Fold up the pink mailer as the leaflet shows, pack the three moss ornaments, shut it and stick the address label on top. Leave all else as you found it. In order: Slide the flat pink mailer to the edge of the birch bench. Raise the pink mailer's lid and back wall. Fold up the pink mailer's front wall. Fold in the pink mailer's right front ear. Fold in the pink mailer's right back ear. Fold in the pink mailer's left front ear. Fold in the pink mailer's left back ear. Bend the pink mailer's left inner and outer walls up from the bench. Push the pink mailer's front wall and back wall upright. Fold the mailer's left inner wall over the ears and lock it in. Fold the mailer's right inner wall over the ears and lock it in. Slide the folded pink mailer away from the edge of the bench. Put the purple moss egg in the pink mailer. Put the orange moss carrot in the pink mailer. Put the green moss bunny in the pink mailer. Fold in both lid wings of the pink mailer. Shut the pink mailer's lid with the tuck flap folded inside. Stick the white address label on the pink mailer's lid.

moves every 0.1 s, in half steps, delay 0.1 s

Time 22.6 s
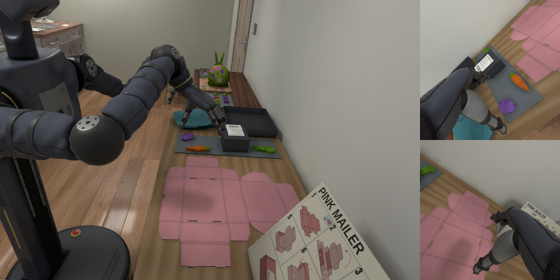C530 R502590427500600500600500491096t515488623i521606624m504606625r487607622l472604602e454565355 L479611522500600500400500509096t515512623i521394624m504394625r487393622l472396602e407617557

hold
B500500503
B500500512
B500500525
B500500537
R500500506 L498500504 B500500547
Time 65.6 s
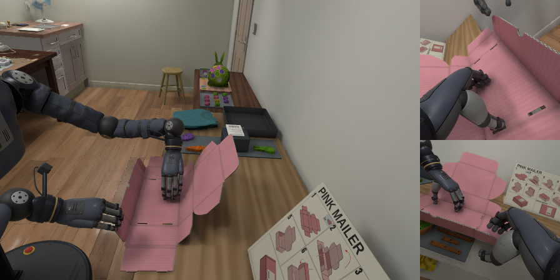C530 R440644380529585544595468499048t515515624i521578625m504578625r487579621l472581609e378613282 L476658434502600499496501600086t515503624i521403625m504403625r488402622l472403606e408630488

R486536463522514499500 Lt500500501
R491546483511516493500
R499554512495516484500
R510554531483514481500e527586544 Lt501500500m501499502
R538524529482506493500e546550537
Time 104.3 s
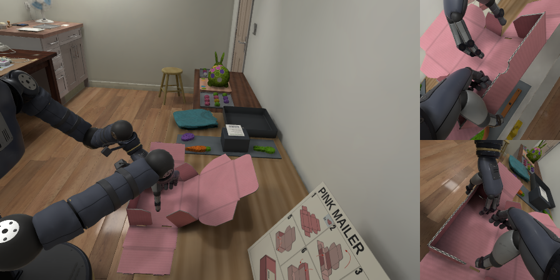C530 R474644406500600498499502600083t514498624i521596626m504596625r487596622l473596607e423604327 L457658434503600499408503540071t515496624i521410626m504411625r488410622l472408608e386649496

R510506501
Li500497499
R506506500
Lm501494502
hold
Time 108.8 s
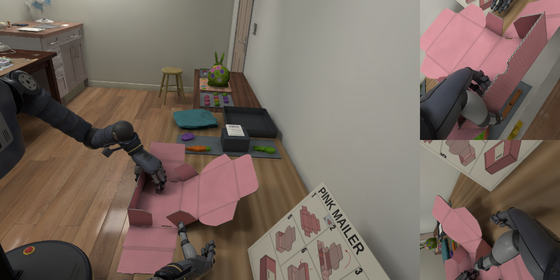C530 R505640366495502600573568502094t515492624i521601625m504602625r487602622l472600605e409614307 L458659434503600499408503540064t515493624i521414625m504414624r488422622l472421610e387649496

R506504500
hold
R502502502500500500500
R503502508t500499500i500501500m500501500r501501500l500502499
R504504534
R504504562t500498500i500502500m500502500r500502500l499503498
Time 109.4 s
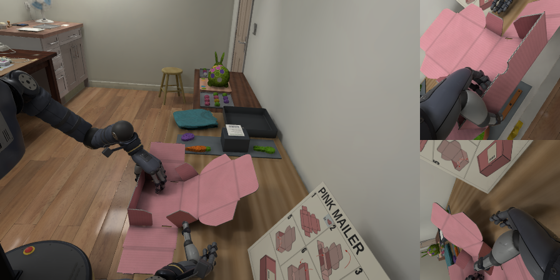C530 R506640366499500600571571501095t515492624i521602625m504602625r487602622l473600605e409614308 L458659434503600499408503540064t515493624i521414625m504414624r488422622l472421610e387649496

R505504576e513500519
R503504576t500498499i500502499m500502500r500503500l500502499e515496519
R499498570500500498500
R492490560498500496500t500497499i500505498m500504499r500504499l499505497
R475474538496498494500
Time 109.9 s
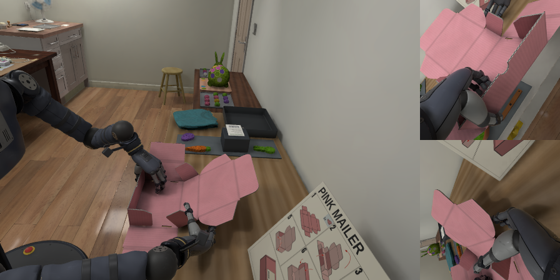C530 R506641385499500600571570501096t515489623i521601626m504604625r488606622l472602604e412614312 L458659434503600499408503540064t515493624i521414625m504414624r488422622l472421610e387649496

R463458516495496490500i500506498
R458454503495494486500t500497498i500508496m500503499r500502499l500502499
R456460503493494484500i500509496
R458474503489492477500t500498499i501508496
R462492503488492473500t500499500i501507496l500504498
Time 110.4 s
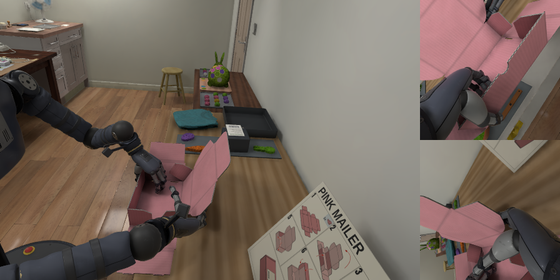C530 R495631390496505600579562500096t515485621i521606624m504609624r487609621l472604603e408610303 L458659434503600499408503540064t515493624i521414625m504414624r488422622l472421610e387649496

R463514508488494475500i501506495e480496477
R463528514487496477500i501506495
R463536518489498481500t500501500i500505495
R465542518491500483500
R469542514493500482500i500498501
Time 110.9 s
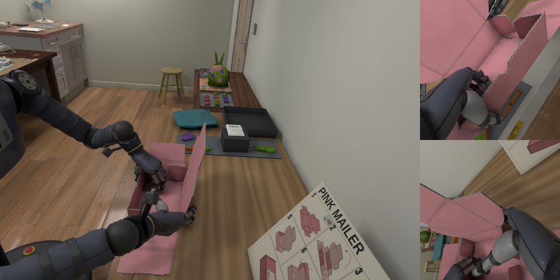C530 R485633392494517598590543499096t515485622i522613619m504609624r487609620l473606601e402609296 L458659434503600499408503540064t515493624i521414625m504414624r488422622l472421610e387649496

R473540510496500476500i500497502
R477536509498500472500t500499500i500496503
R484532505502500468500i500495503
R494528502502500468500i500495503
R502524498502500472500
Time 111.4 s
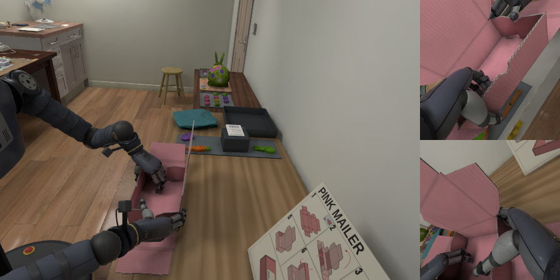C530 R477644394499521598598518497096t515485622i521612620m504610624r488611620l473606601e395619295 L458659434503600499408503540064t515493624i521414625m504415624r488422622l472421610e387649496

R506514498501502482500i499497502
Lt500502500i500497501m500497501r500489500l500488499
Rt493500499 Lt500503500i500495501m500495501r500487500l500487499
Rt492500499i500498501 Li500495501m500494501
Rt491500499 Li500495500m500494501
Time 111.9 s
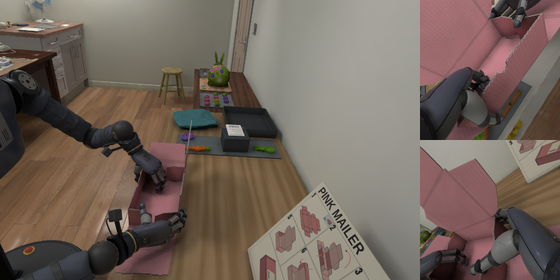C530 R477646394503520598600504496096t521485622i521609622m504610624r488610620l472606601e390631299 L458658434503600499408503540067t515494624i521413625m504413624r488414622l472411609e387649496

Rt490498498 L498522502
Rt489498498 L494502504i500496500m500495501
R500508502498498500500i500498501 L488474503
Rt492498499r500497501l499499501 L490440505i500499500m500498501
Rt495504501i500497501m500498500r500494501l500496502 L493416508i500502500m500502500
